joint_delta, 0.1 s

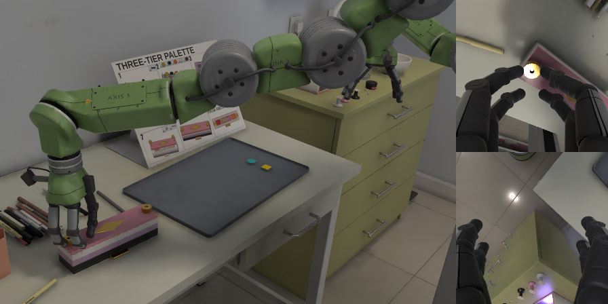R joints 10 -38 96 49 129 136 66, 436 -259 203, 0 0 -100, 60 80 0, 126, tips 18 -74 147, 18 74 147, -18 74 147, -18 -74 147. L joints 53 42 20 16 30 -99 109, 414 642 75, -5 -5 -100, 66 -75 0, 20, tips 18 18 147, 18 -19 146, -18 -17 147, -18 18 147. Torso joints 757. Base. Camera -418 964 695, 69 -57 -44, -61 -79 6

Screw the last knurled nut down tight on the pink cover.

L500504493501498501477483t500497500i500504500m500503500r500495500 B500500500
